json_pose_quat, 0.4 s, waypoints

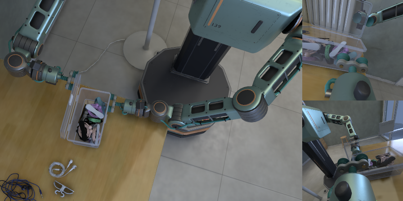R 458 -463 154, -10 98 -16, 100 10 1, 0. L 456 -347 50, 11 -99 -8, -99 -11 0, 0. Camera 828 -226 1075, -39 3 -92, -27 95 14
{"right": {"position": [0.458, -0.463, 0.154], "rotation": [0.478, -0.508, -0.566, -0.438], "gripper": 0.000}, "left": {"position": [0.456, -0.347, 0.050], "rotation": [0.453, 0.547, -0.489, 0.506], "gripper": 0.000}}

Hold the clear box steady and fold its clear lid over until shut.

{"right": {"position": [0.456, -0.432, 0.152], "rotation": [0.343, -0.589, -0.660, -0.317]}, "left": {"position": [0.456, -0.346, 0.049], "rotation": [0.453, 0.547, -0.494, 0.502]}}
